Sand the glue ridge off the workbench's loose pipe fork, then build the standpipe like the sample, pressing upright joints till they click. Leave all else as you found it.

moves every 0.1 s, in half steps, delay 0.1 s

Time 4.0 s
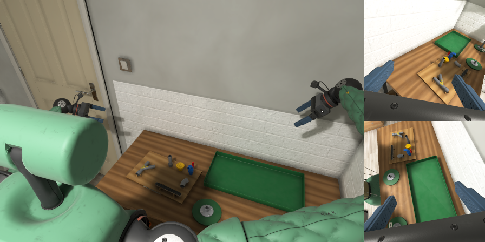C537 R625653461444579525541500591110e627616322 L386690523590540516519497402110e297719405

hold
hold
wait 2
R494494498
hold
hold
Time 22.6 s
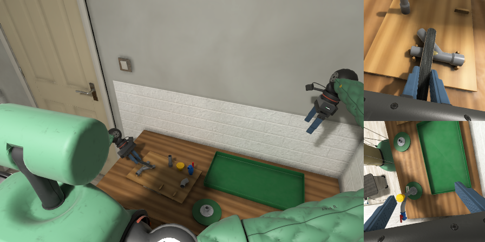C537 R629654445465593494537520591110e626609322 L431763500561574473452508413020e322730414

L486490444485500499500
L475492444488500498500
L477492458
L485496476
hold
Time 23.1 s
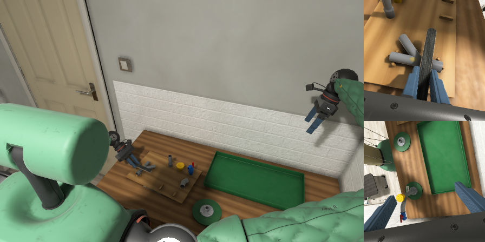C537 R630654444465593494537520591110e626609322 L428761489561572468452502412020e315730408

L498498499
hold
L500496500
L507488509501500496500
L517482519502500494500
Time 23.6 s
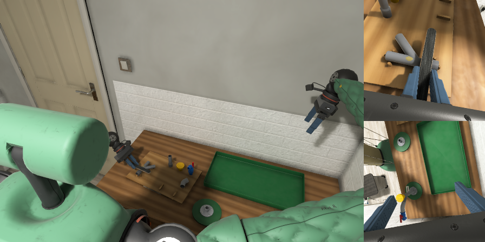C537 R630654445464593494537520591110e626609322 L428760490562572468452503412020e316731408

L528490529503502492500
L535504534503502492500
L526516528502500494500
L512522515503500497500
L501514503503500497500
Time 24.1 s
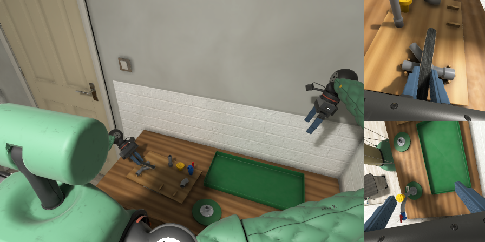C537 R630654445464593494537520591110e626609322 L435762497565569468451506413020e324732412

hold
hold
hold
L503508499
L504516499
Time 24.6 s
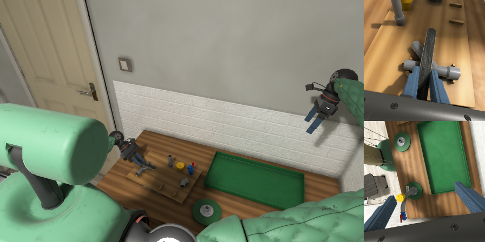C537 R630654444464593494537520591110e626609322 L436764497566569469451508413020e324733412

L487512506
L467506516499500502500
L453506524
L455506524
L485504507
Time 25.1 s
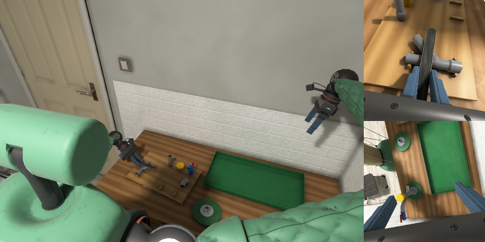C537 R630654444464593494537520591110e626609322 L430765500567567467451507413020e323732413

L517502489
L538502477504500506500
L541502474
L515504488
L480506508
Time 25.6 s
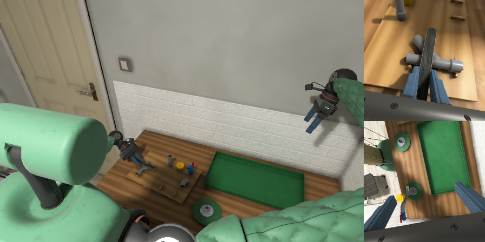C537 R630654445464593494537520591110e626609322 L434764498565569468451507413020e324733413

L458506521
L455506524
L485504507
L517500489
L538488475
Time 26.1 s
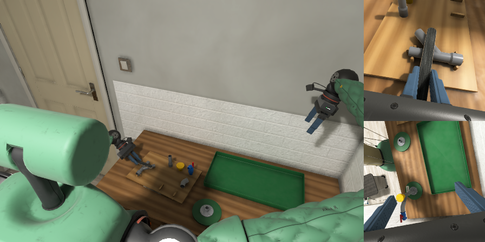C537 R630654444465593494537520591110e626609322 L430765501566568468451507413020e323732413

L538478471503500503500
L498476470499500508500
L456484467493500513500
L448490462494500511500
L465494462
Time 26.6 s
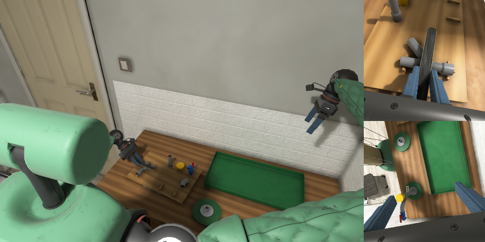C537 R630654444464593494537520591110e626609322 L429761492560573467451502413020e318730411

L483496475
hold
hold
hold
L519486481
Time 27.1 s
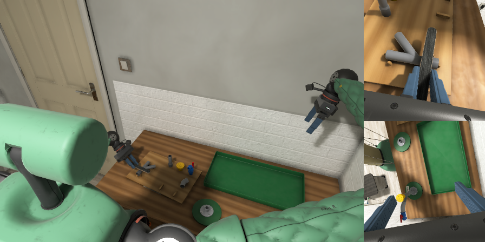C537 R630654445464593494537520591110e626609322 L427761489560573467450501413020e315730409

L542474464
L566472445
L582478438498500499500
L590490432
L587502434498498499500
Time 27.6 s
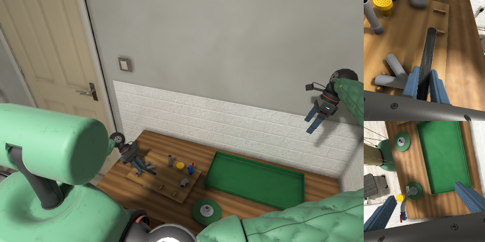C537 R630654444464593494537520591110e626609322 L443756478559573466450501413020e322734408

L589510430
L586514433
L585520435
L579526439
L556528456
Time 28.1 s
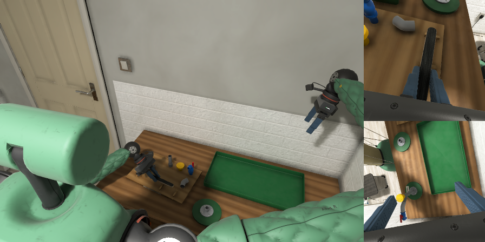C537 R630654445464593494537520591110e626609322 L466761460560573467451500413020e334743404

L530530475500498500500
L510524489
L501516496
hold
L496500499
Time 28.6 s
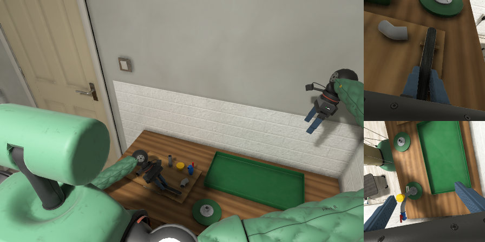C537 R630654445465593494537520591110e626609322 L473767455560573467452500412020e337745401

hold
L498498499
L498498499500500500516
hold
hold
hold
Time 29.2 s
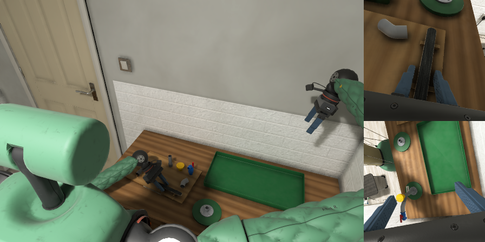C537 R630654445464593494537520591110e626609322 L473767455560573467452500412036e337745401

hold
hold
L485480507
L472462518
L470452536499490497500
L476448555498480495508
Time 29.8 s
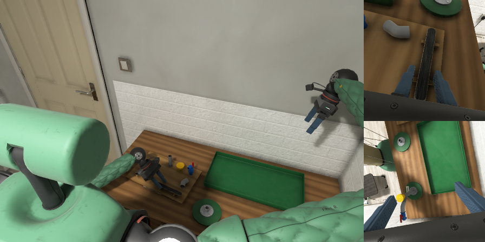C537 R630654445464593494537520591110e626609322 L469761460561573468454500411036e335743403

L489450579498474493500
L497454597499474491500
L501462604499474491500
L498468606498472493500
L502478603498470493500
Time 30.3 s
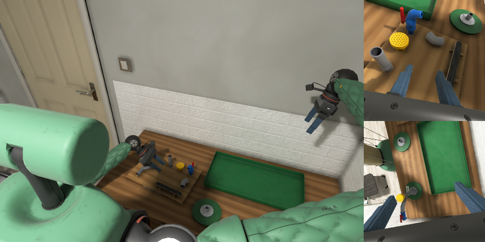C537 R630654445464593494537520591110e626609322 L468750487572567484479500402044e339742409

L506488598501470492500
L519506566500476494500
L527516531499484496500
L520514509
L508506501
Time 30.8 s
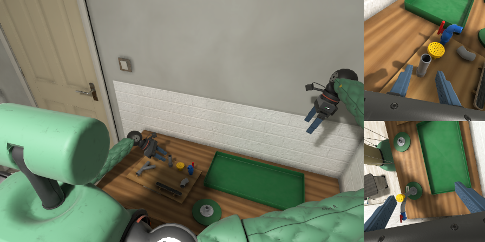C537 R630654445464593494537520591110e626609322 L473752499577564495494500400044e346743410

hold
hold
L510512497
L527526497500498500500
L538534494
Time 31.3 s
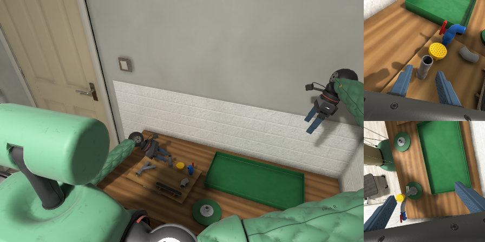C537 R630654444465593494537520591110e626609322 L477757499576564496494500400044e349744410

L537532496
L530526498
L522518497500500500460
L512508496500500500460
L505502498500500500460
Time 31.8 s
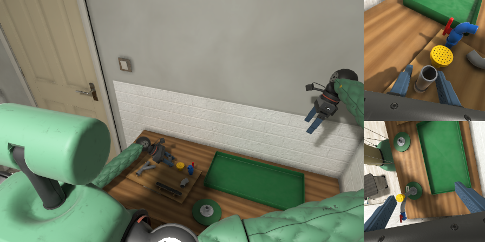C537 R630654445464593494537520591110e626609322 L483762498576564496494500400042e355746410

L500498500500500500460
L498498499500500500480
hold
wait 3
L498480499
L498460495e501488520
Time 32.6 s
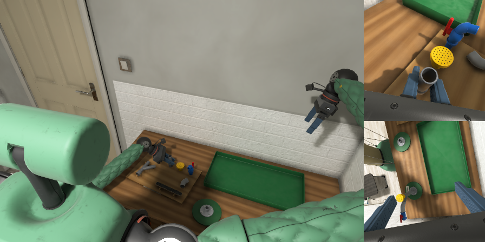C537 R630654445464593494537520591110e626609322 L484761498576564496495500400020e355746410

L500444477500506500500
L502442452500512500500
L509446427501516498500
L515452410501516498500
L521460399500516500500
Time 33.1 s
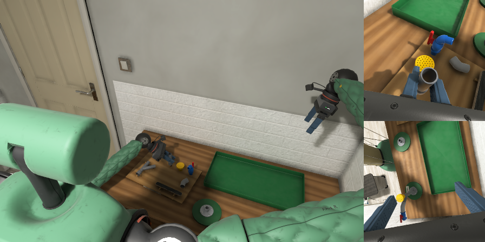C537 R630654445464593494537520591110e626609322 L485749487576564490486500401020e352745410

L525470401500514500500
L533478401500514500500
L537484401498514499500
L543490403498512499500
L548494407500512500500
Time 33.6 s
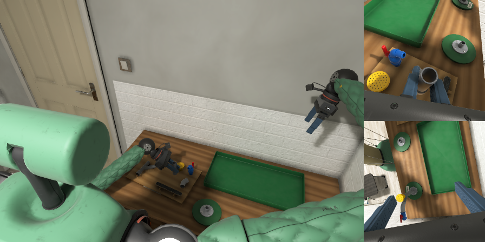C537 R630654444464593494537520591110e626609322 L494743461574565480474500403020e354748405

L554498407500512500500
L558500410500512500500
L563504414500512500500
L565506419500514500500
L571510421500514500500
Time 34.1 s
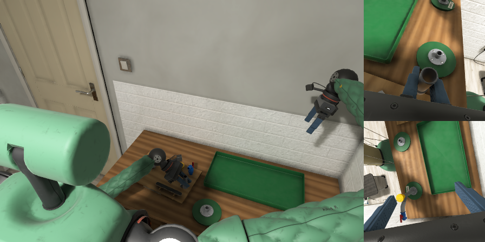C537 R630654444464593494537520591110e626609322 L509744437571565473464500407020e365752400

L575512427498514499500
L577516434500516500500e571502502
L573518439500516500500e570498506
L553522457501514498500
L532526475501510498500
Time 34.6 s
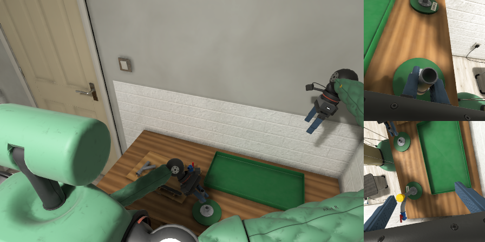C537 R630654445464593494537520591110e626609323 L530750419566565462450500413020e381754399

L512516490500506500500
L501504496
hold
hold
L496502499
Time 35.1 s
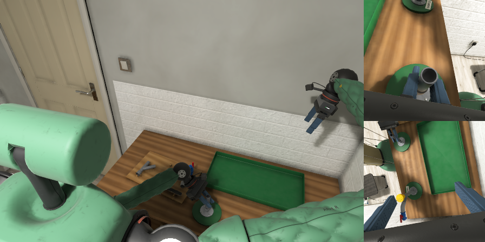C537 R630654445465593494537520591110e626609322 L532752418565565460448500415020e383754399

L498508499501498498500
L497510501
L497510501500496500500
L498510499500494500500
L498514499500492500500
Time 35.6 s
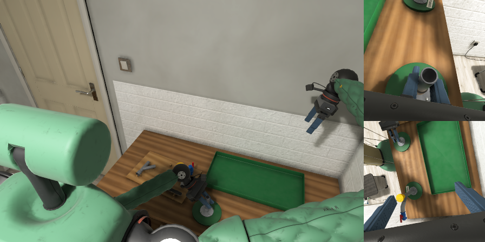C537 R630654444464593494537520591110e626609322 L532755418566565462450500414020e382755397

L497514501500490500500
L497516501500488500500
L500518500500490500500
L498518499
L498518499
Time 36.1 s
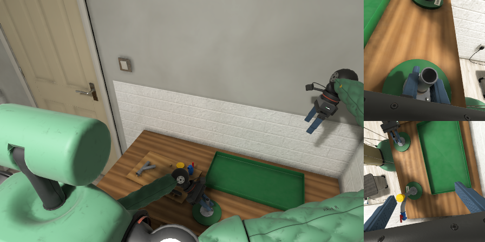C537 R630654444464593494537520591110e626609322 L532760418569565467457500410020e380757392

L498522499
L498530499
L498534499
L498536499
hold
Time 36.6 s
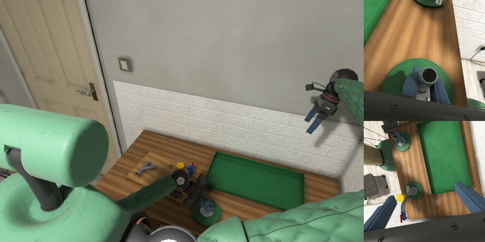C537 R629654444465593494537520591110e626609323 L532760419569564467457500410020e381757392

hold
hold
L498522499
L498510499
L498498499
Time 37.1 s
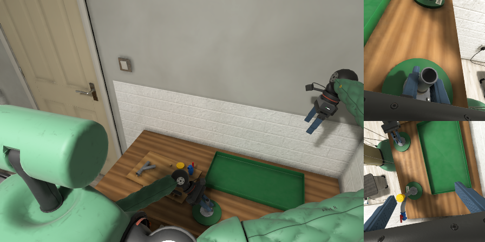C537 R630654445464593494537520591110e626609324 L532760419569564467457500410020e381757392

L498490499
L496488499
hold
hold
hold
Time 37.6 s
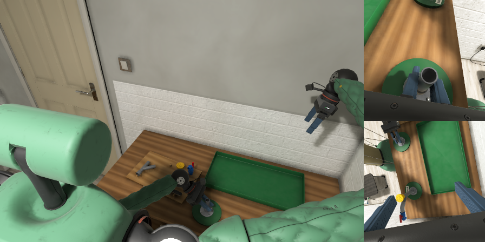C537 R630654445464593494537520591110e626609322 L532760419569565467457500410020e380757392

L496488499500498500516
hold
L498490499
hold
hold
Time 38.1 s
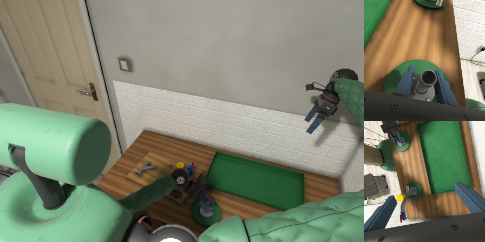C537 R630654444465593494537520591110e626609322 L532759419569565468458500409036e381757392

hold
hold
hold
hold
L481482506
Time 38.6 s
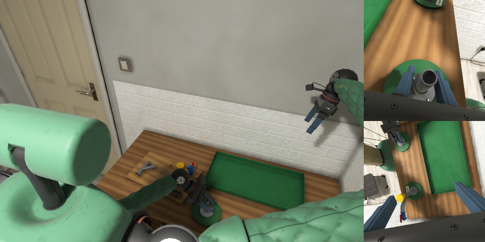C537 R630654445464593494537520591110e626609322 L532759419569565468458500409036e381757392

L463468514500502500500
L452462521504508501500e476484538
L450468522506516500500e476478551
L450478527510526501500
L449490529513532505500
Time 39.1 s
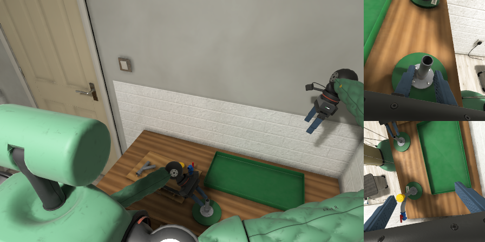C537 R630654445465593494537520591110e626609323 L521752424565567463448503415036e373753401

L444496533513534505500
L437498539513536505500
L429500545513536505500
L425500550515536505504
L419502554515536505500
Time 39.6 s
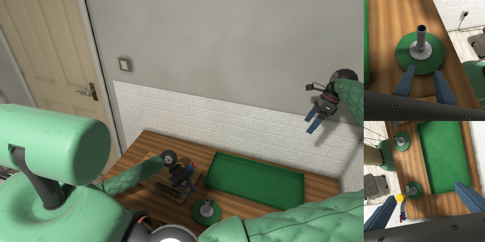C537 R630654445465593494537520591110e626609322 L502752437546576454421511439040e364743417

L416502557513536505500
L412502562513536505500
L409500565515536505500
L409500565515536505500
L406500568515536505500
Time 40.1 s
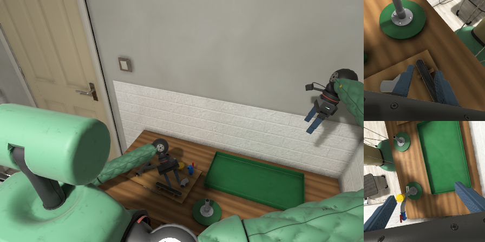C537 R630654445464593494537520591110e626609322 L482753452529583452407513467040e352731429

L407500569513536505500
L407498569513536505500
L411496566515536505500e462432548
L411496564515536505500e457420555
L416496563515536505500e466432543
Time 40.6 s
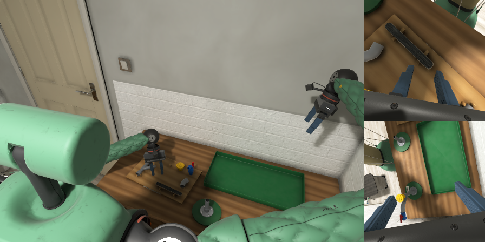C537 R630654445464593494537520591110e626609322 L458753471510590457401511501040e339714440

L422498557515534505500e477450530
L429498551515534505500e476438536
L435500547513536505500e479436535
L443502541513536505500e487454525
L453506532513534505500
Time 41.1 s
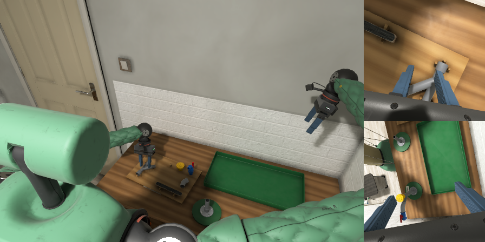C537 R630654445464593494537520591110e626609322 L439754485492595469407504537040e329699447

L465512520511528504500
L477512511509520503500
L487510502506510502500
L494502500
hold
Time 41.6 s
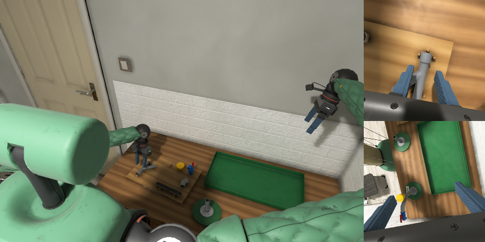C537 R630654445464593494537520591110e626609322 L435757488487596476412500548040e327697447

hold
L498516495
L494532492
L493542489
L493538489
L493534489
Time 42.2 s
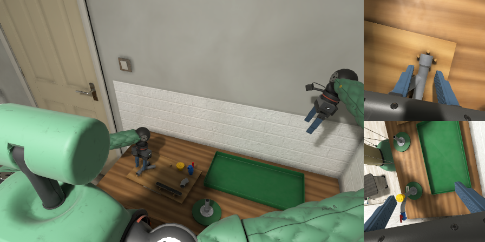C537 R630654445464593494537520591110e626609322 L434764486487596476412500548040e327700445

L494524492500500500460
L496512494
L497506497
hold
hold
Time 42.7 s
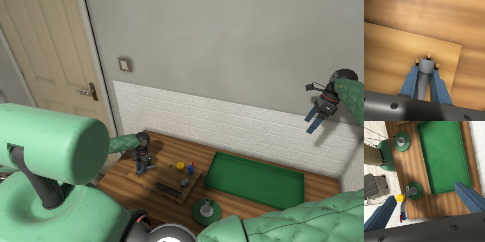C537 R630654444464593494537520591110e626609322 L434768485486596476412500548025e327701444

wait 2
L499482497501500498500
L499462497501502496500
L508454494504508489500
L522462487507516479500
L533468480508522471500
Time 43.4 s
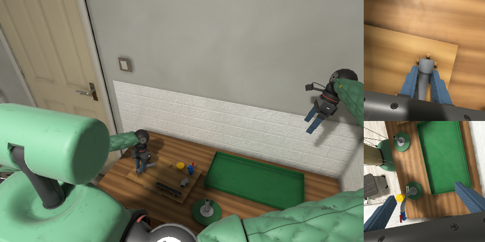C537 R630654445464593494537520591110e626609322 L436761483493598479416505553025e324700444

L538470477509522469500e489500494
L546470472509522469500e494502494
L553470466509522469500
L561472460510522467500
L566472458510522467500
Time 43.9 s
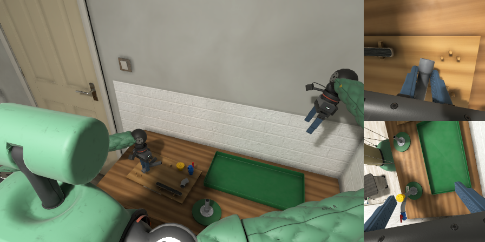C537 R630654444464593494537520591110e626609322 L447754477514598486430520569025e320701441

L570470453510524467500
L573472450509524469500
L576474447509522469500
L578476447509522469500
L582478444510522467500
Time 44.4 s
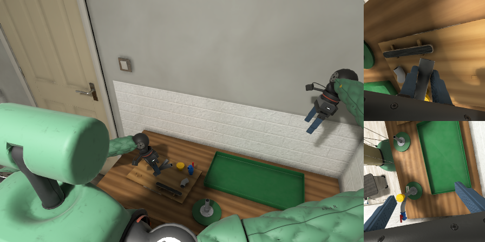C537 R630654444464593494537520591110e626609322 L467748464538592488453530583025e325707439

L580478443510522467500e536532496
L580478443510522467500e537530496
L580480442509522469500
L581480440510522467500
L578480443510522467500
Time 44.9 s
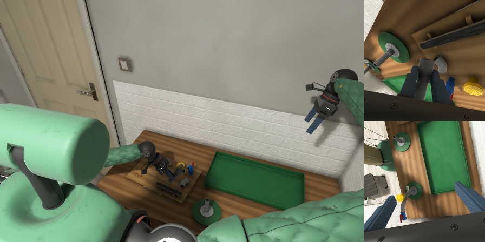C537 R630654445464593494537520591110e626609322 L489743449560579485481532593025e333716436

L578480443510522467500
L573482445511522470500
L570482446509522469500
L568484448509524469500
L562484450510524467500
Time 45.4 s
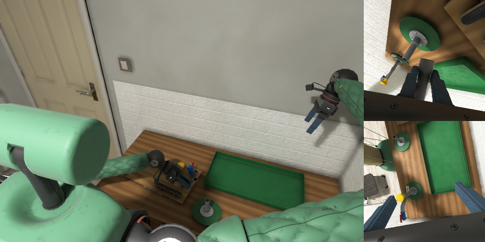C537 R630654445464593494537520591110e626609322 L510739435576560477509525596025e345725433

L557484454510522467500
L551486459510522467500
L545488463509522469500
L537492469509522469500
L529496472508520471500
